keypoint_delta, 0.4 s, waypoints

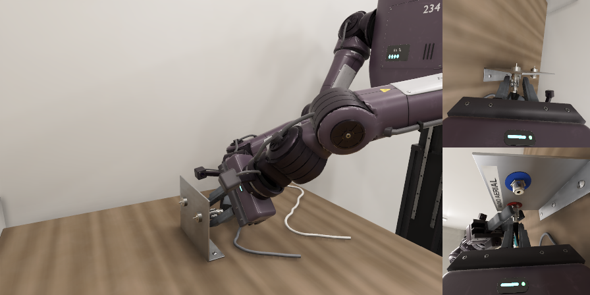R 18 257 518, -14 11 -98, -7 99 12, 10. L -12 255 496, -59 67 44, -34 -70 62, 28. Camera 1133, 1 25 97, 100 -2 0

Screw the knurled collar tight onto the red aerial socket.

R500500500498510501499491499 L515560470481371533458397576
